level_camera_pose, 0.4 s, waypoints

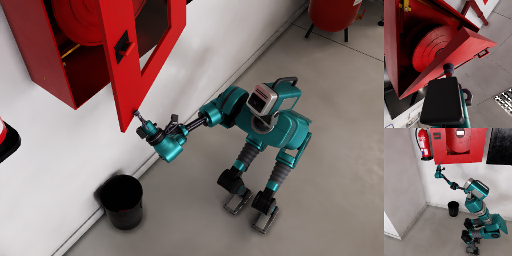R -184 1111 938, -60 -69 40, 7 -54 -84, 40. Camera 2354, 1 79 62, 100 -1 0
R454778485440431540507446416040

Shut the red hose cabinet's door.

R434778493439431538506448415040
